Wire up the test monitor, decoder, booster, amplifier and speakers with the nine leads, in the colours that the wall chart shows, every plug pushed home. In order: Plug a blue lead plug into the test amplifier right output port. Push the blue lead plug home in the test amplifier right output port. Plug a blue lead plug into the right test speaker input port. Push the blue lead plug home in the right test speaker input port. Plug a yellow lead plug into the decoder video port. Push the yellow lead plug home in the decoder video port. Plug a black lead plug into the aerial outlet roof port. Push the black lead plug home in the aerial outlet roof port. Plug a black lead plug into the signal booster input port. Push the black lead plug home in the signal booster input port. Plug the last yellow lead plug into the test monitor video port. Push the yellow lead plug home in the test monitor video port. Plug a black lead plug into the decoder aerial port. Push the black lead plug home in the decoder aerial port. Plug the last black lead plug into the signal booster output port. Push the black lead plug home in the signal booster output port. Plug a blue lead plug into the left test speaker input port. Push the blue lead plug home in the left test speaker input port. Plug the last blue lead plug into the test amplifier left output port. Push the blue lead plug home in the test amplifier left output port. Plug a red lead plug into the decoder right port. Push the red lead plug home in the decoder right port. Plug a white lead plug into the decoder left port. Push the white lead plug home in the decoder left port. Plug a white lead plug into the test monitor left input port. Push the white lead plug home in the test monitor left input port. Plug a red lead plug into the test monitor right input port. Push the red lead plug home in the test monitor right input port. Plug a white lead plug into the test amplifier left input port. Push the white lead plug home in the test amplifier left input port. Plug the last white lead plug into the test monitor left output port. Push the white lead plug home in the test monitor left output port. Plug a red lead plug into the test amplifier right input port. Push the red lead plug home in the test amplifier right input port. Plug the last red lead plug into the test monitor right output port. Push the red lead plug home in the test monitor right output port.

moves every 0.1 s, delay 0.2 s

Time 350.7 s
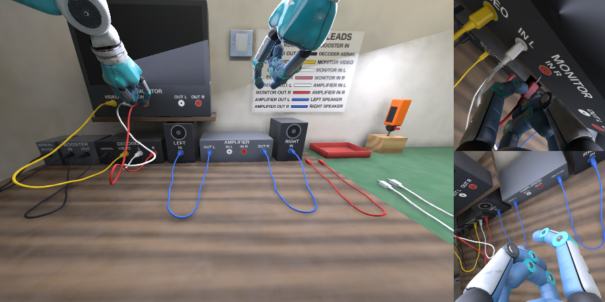C520 R524493328474575561529566431000t500518596i515500623m500484568r485500623e609449283 L439505366494578562492438578000t500482596i512500622m500516568r492500620e395450281 E500520

L499499504
L499498505
L500498505
L500497504
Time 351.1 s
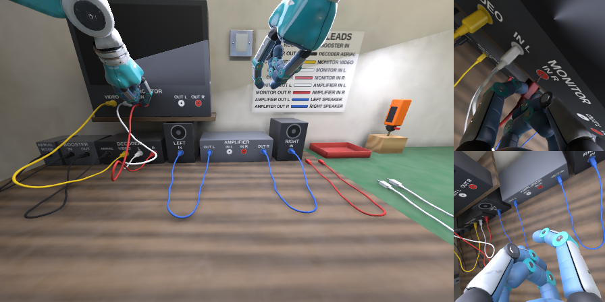C520 R524493328474575561529566431000t500518596i515500623m500484568r485500623e609449283 L439505369494578562492438578000t500482596i512500622m500517568r492500620e396451282 E500520

L500497504
L499498505
L499499507
L499499508
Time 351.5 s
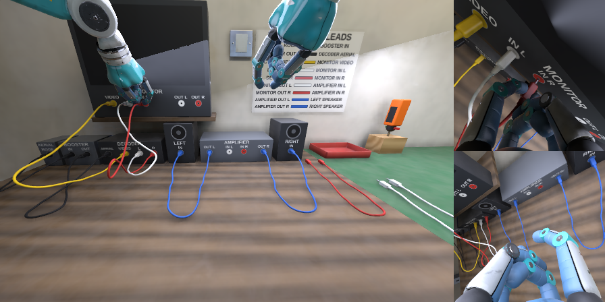C519 R524493328474575561529566431000t500518596i515500623m500484568r485500623e609449283 L439505371494579562492438578000t500483596i512500622m500516568r493500619e397452283 E500520

hold
hold
L500499502
L500498500
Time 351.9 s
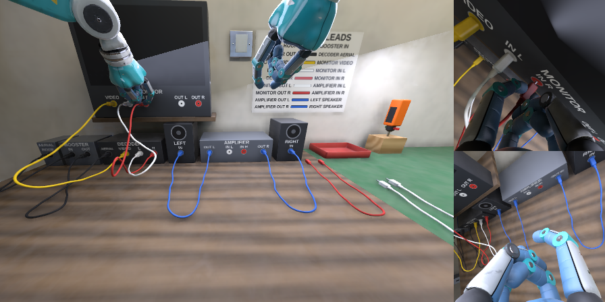C519 R524493328474575561529566431000t500518596i515500623m500484568r485500623e609449283 L439505372494579561492438578000t500482596i512500622m500516568r493500619e398452284 E500520

hold
L500498500
hold
hold
Li498500498r500500499
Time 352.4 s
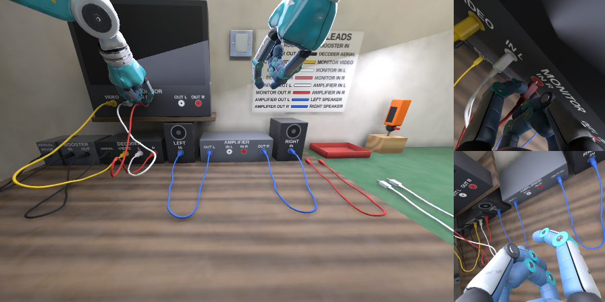C520 R524493328474575561529566431000t500518596i515500623m500484568r485500623e609449283 L439505371494579562492438578000t500483596i513500622m500516568r493500619e397452283 E500520

Li507500499r491500499
Li509500499
Li510500499r491500499
Li501500501r494500503
Li496500502r499500504
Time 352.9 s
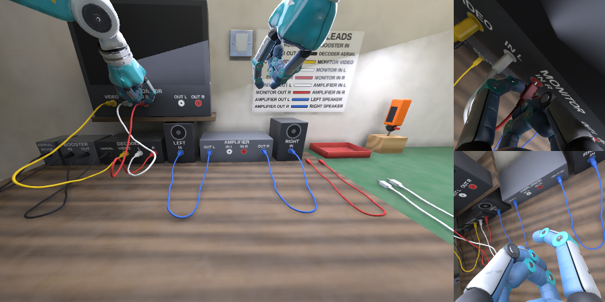C520 R524493328474575561529566431000t500518596i515500623m500484568r485500623e609449283 L439505371494578562492438578000t500482596i520500621m500516568r485500618e397452283 E500520

Lr503500502
Li495500500r503500502
Li497500500r502500502
hold
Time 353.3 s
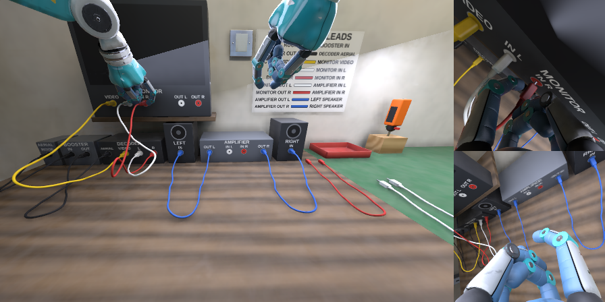C520 R524493328474575561529566431000t500518596i515500623m500484568r485500623e609449283 L439505371494578562492438578000t500483596i517500623m500516568r485500621e397452283 E500520

hold
hold
L499499492501502500500
L499500486502503500500
L499502486502503500500
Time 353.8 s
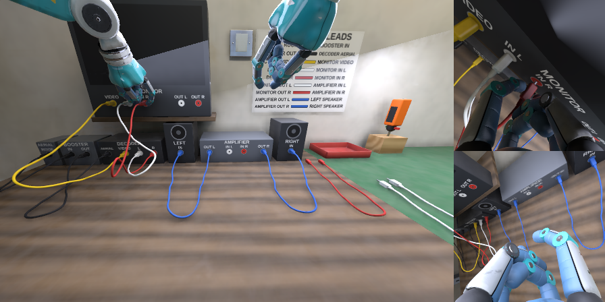C520 R524493328474575561529566431000t500518596i515500623m500484568r485500623e609449283 L439505371494578562493438578000t500482596i515500623m500516568r485500623e396452282 E500520

L500502490502503500500e494497495
L500501495
hold
hold
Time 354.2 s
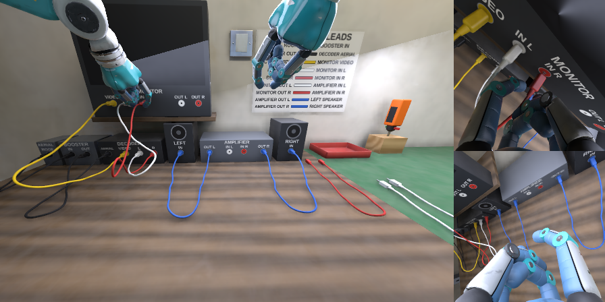C520 R524493328474575561529566431000t500518596i515500623m500484568r485500623e609449283 L439506366497576564496436576000t500482596i515500623m500517568r485500623e393451280 E500520

hold
Li491500500r510500499
Li482500490r518500489
Li482500489r518500489
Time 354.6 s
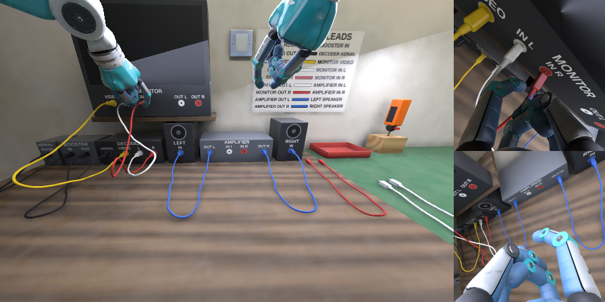C520 R524493328474575561529566431000t500518596i515500623m500484568r485500623e609449283 L439506366497577564496436576000t500482596i514500623m500516568r487500623e393451280 E500520

Li484500489r516500489
Li483500488r517500488
hold
Lr516500488
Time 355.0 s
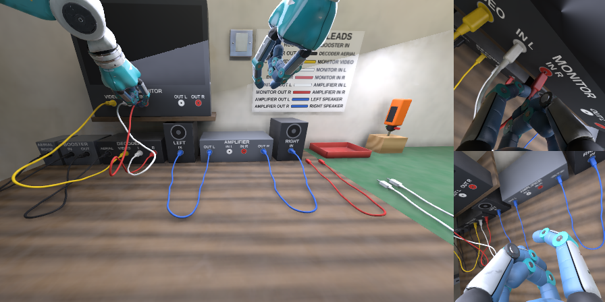C520 R524493328474575561529566431000t500518596i515500623m500484568r485500623e609449283 L439506367497577564496436576000t500482596i506500620m500516568r494500619e393451280 E500520

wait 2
L500498501
L500498503
L499498505
L499498508
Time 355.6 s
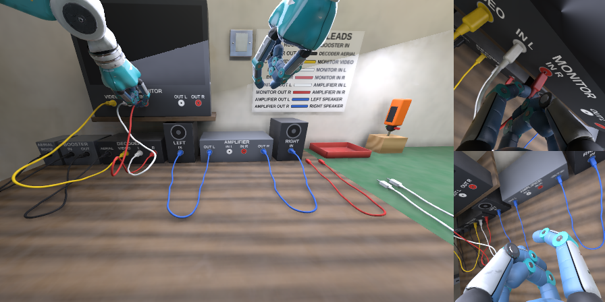C520 R524493328474575561529566431000t500518596i515500623m500484568r485500623e609449283 L439507367497577564496436577000t500482596i506500619m500516568r495500619e393451280 E500520

L499496509
L499495511
L499496514
L499495517
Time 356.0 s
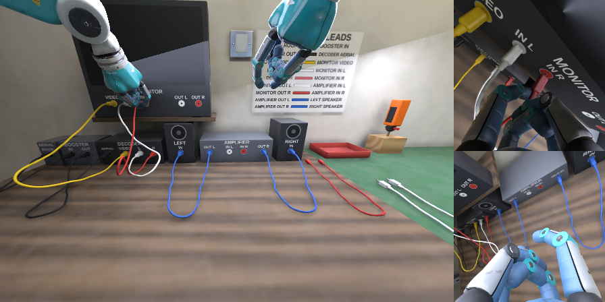C519 R524493328474575561529566431000t500518596i515500623m500484568r485500623e609449283 L439507368497577563496437577000t500482595i503500617m500516568r496500617e394452282 E500520

hold
hold
L500493505
L500494499
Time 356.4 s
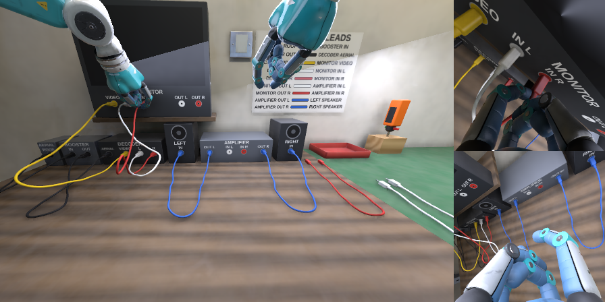C519 R524493328474575561529566431000t500518596i515500623m500484568r485500623e609449283 L439508370497578563496437578000t500482595i503500617m500516568r495500618e395452283 E500520

L500494498
hold
hold
hold
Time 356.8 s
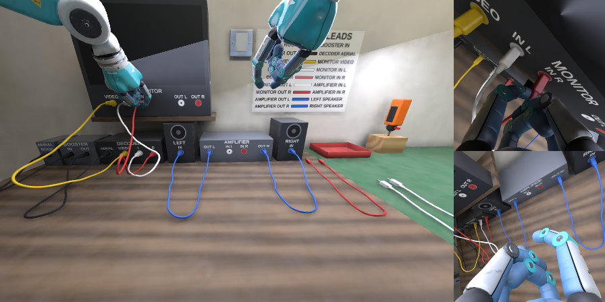C520 R524493328474575561529566431000t500518596i515500623m500484568r485500623e609449283 L439507369497577564496436577000t500482596i504500618m500516568r495500618e394452281 E500520

hold
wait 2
Li511500505r489500505
Li511500505
Li513500505r488500505
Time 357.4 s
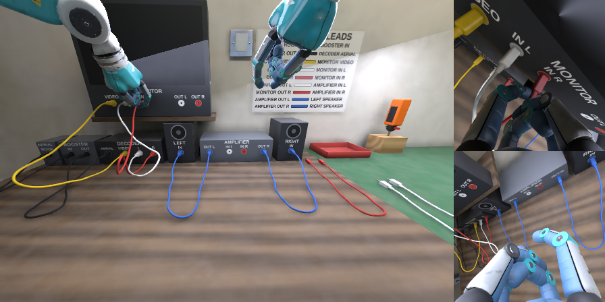C520 R524493328474575561529566431000t500518596i515500623m500484568r485500623e609449283 L439507369497577564496436577000t500483596i504500618m500516568r495500618e394452281 E500520

Li515500505r486500505
Li505500502r493500503
Li499500500r501500500
hold
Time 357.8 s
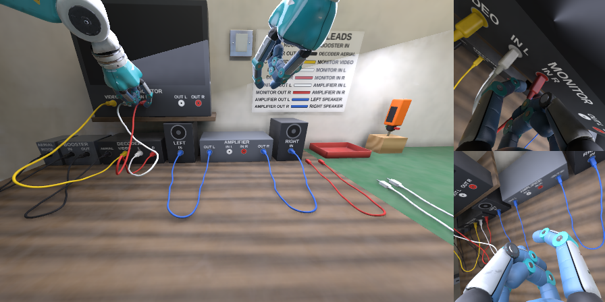C520 R524493328474575561529566431000t500518596i515500623m500484568r485500623e609449283 L439506369497576564496436576000t500482596i519500624m500516568r481500625e394452281 E500520

Li497500499r504500498
L500499499i498500499
Lr502500499
Lr501500500
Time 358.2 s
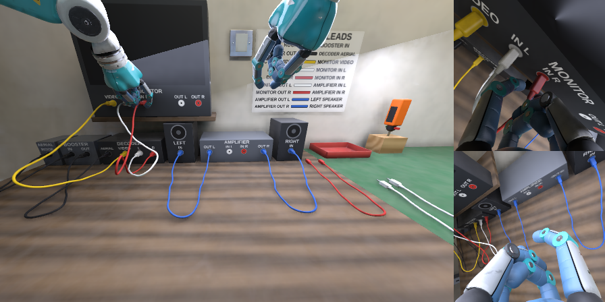C520 R524493328474575561529566431000t500518596i515500623m500484568r485500623e609449283 L439507369497577564496436576000t500483596i515500623m500516568r485500623e394452281 E500520

hold
R503500499 L500497496500501500500
R517509499 L501491482500505500500
R533518499500501500500 L501485465501509500500
R542524499500504500500 L502482454501511500500
R545525499500506500500 L504483451501512500500e474487470
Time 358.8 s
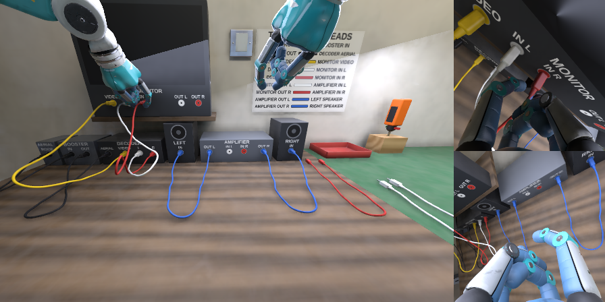C520 R529496328474575561529566431000t500518596i515500623m500484568r485500623e616452280 L439505364500576564500436576000t500482596i515500623m500516568r485500623e389449276 E500520

R545526500500507500500 L505484451500513500500e476486468
R545527500499508500500 L506485451500513500500
R545527499499508500500e525511477 L505486453500512500500
R545526499500508500500e523509476 L504488458500511500500
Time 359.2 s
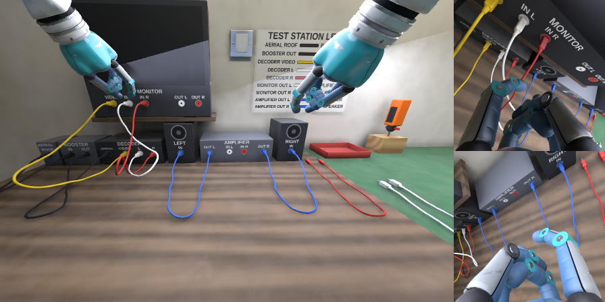C520 R549508329480575563523566428000t500518596i515500623m500484568r485500623e629458271 L441498343512575564514434574000t500482596i515500623m500516568r485500623e378445263 E500520

R545526500500508500500e521509476 L504490466500509500500
R545526500500508500500 L504492475500507500500
R545526501500508499500 L502495487
R545526500499508499500
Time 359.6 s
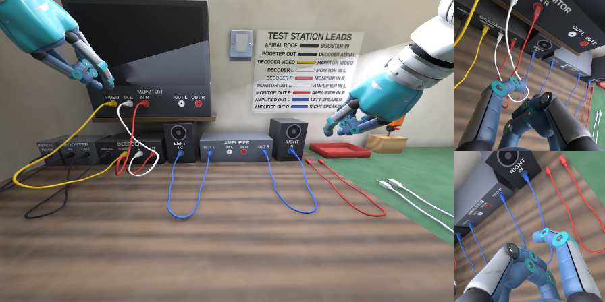C519 R568520329487576564514565426000t500518596i515500623m500484568r485500623e638462261 L443494327521575563525434571000t500483596i515500623m500516568r485500623e372444253 E500520

R546527500499508500500
R546526501500508500500
R545526500500508500500e509505483
R544526500500509500500e506504488
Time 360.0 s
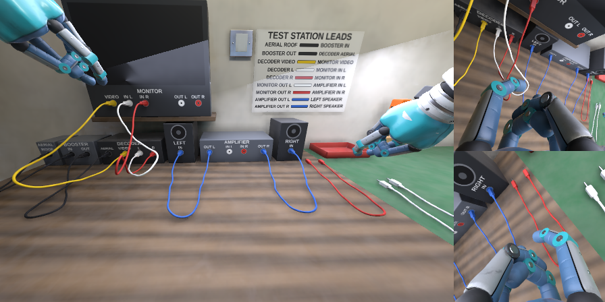C520 R588532330495576564505565424000t500518596i515500623m500484568r485500623e644466251 L443493325523575562526434570000t500482596i515500623m500516568r485500623e372443253 E500520

R542525501500508500500
R538524500500506500500
R530519500500504500500
R521513500
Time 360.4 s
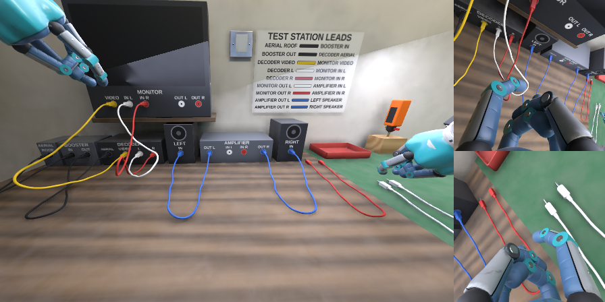C520 R607544330503576564496565424000t500518596i515500623m500484568r485500623e647469246 L443494325523575562526434570000t500483596i515500623m500516568r485500623e372444253 E500520

R511506500
R504501499
hold
hold
